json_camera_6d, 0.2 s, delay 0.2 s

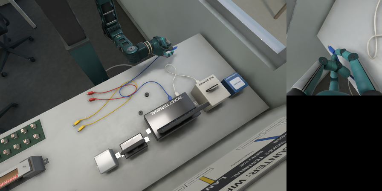R 152 -255 858, 72 -7 69, -49 65 58, 15, tips 0 29 105, 11 6 155, -5 3 148. Base. Camera 798, -5 -37 -93
{"arm": {"position": [0.152, -0.255, 0.858], "rotation": [0.493, 0.754, -0.433, -0.489, 0.653, 0.579], "gripper": 0.015, "thumb": [0.000, 0.029, 0.105], "index": [0.011, 0.006, 0.155], "middle": [-0.005, 0.003, 0.148]}, "base": [0.000, 0.000, 0.000]}

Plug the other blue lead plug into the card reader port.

{"arm": {"position": [0.156, -0.252, 0.840], "rotation": [0.255, 0.889, -0.380, -0.497, 0.458, 0.737], "gripper": 0.001, "thumb": [0.000, 0.029, 0.105], "index": [-0.003, -0.002, 0.148], "middle": [0.006, -0.003, 0.140]}, "base": [0.000, 0.000, 0.000]}
